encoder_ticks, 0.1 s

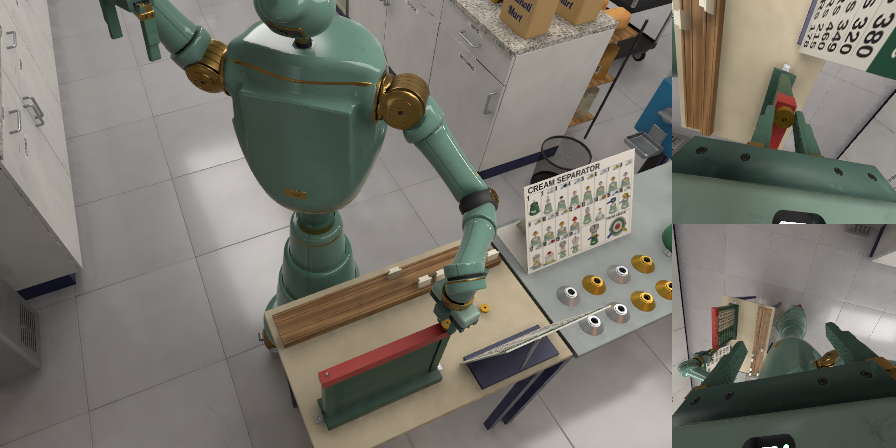R joints 170 33 -117 82 -100 153 -173, 283 -221 861, 15 -1 -99, -42 -91 -6, 110. L joints 11 45 2 102 104 -143 -160, 370 450 298, 0 0 -100, 69 72 0, 26. Torso joints 552. Base. Camera 944 350 1364, -58 -17 -79, -28 96 0
3983,2428,715,2986,907,3788,85,110,2176,2563,2075,3213,3229,416,230,26,552,0,0,2048

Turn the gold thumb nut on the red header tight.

3982,2427,715,2985,907,3788,85,110,2175,2563,2076,3213,3229,417,229,15,552,0,0,2048
